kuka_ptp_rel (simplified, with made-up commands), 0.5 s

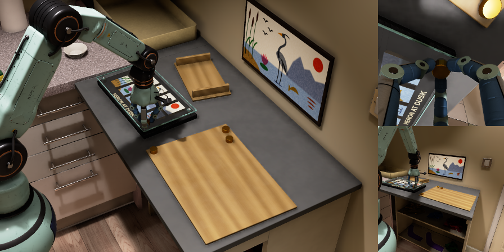R joints -22 25 105 -4 44 -161, 436 181 59, 0 0 -100, -99 -11 0, 19, tips 0 -17 146, 15 9 145, -16 9 146. Torso joints 286. Base. Camera 72 -1130 1171, 28 71 -64, 93 -37 0

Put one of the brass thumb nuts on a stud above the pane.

PTP_REL {A1 -0.05, A2 0.36, A3 0.08, A4 -0.04, A5 -0.43, A6 0.10}
GRIP(4.0)
